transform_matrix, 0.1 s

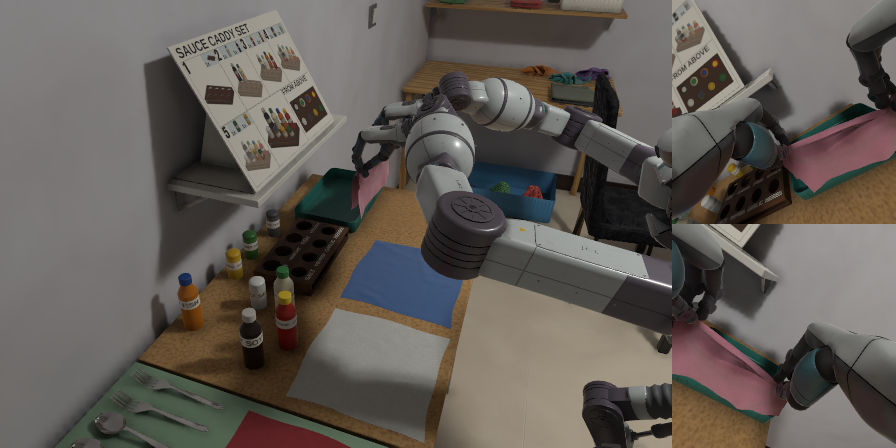R 874 -366 174, 31 0 -95, 95 0 31, 3, tips 20 41 151, 31 56 152, 6 73 152. L 875 -175 179, 31 1 -95, -95 -1 -31, 0, tips 24 -66 148, 30 -82 153, 7 -54 151. Base. Camera 525 982 768, 30 -79 -53, -94 -35 0
right matrix: 0.003 0.949 0.314 0.874 1.000 -0.004 0.002 -0.366 0.003 0.314 -0.949 0.174; gripper: 0.003; thumb: 0.020 0.041 0.151; index: 0.031 0.056 0.152; middle: 0.006 0.073 0.152
left matrix: 0.009 -0.950 0.311 0.875 -1.000 -0.007 0.008 -0.175 -0.006 -0.311 -0.950 0.179; gripper: 0.000; thumb: 0.024 -0.066 0.148; index: 0.030 -0.082 0.153; middle: 0.007 -0.054 0.151
base: 0.000 0.000 0.000

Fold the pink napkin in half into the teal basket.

right matrix: 0.003 0.942 0.335 0.900 1.000 -0.003 -0.002 -0.366 -0.001 0.335 -0.942 0.168; gripper: 0.000; thumb: 0.024 0.060 0.145; index: 0.028 0.042 0.146
left matrix: 0.010 -0.942 0.337 0.901 -1.000 -0.009 0.004 -0.176 -0.001 -0.337 -0.942 0.173; thumb: 0.025 -0.079 0.142; index: 0.029 -0.072 0.150; middle: 0.007 -0.052 0.149
